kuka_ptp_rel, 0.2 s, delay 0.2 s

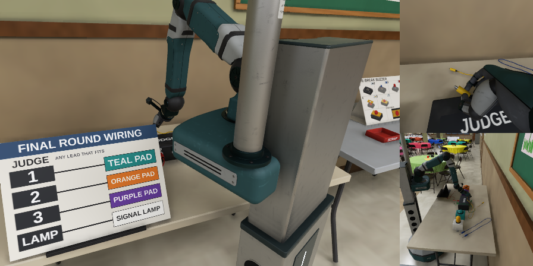R joints 11 56 114 -33 55, 614 -68 105, 39 43 -82, 62 -78 -12, 1, tips 17 34 107, 19 57 107, 6 45 63. Torso joints 738. Base. Camera -287 526 583, 64 -65 -41, -70 -71 4

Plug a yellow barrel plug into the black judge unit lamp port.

PTP_REL {A1 1.51, A2 -3.63, A3 7.94, A4 -0.68, A5 9.92}
GRIP(0.5)
